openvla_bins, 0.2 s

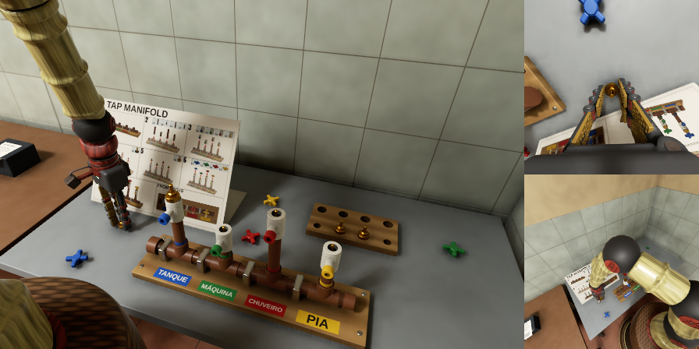R -371 120 891, -1 83 56, -75 -38 54, 28. Base. Camera 638, 2 -82 -57

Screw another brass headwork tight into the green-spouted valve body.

128 127 127 128 128 128 2 128 128 128
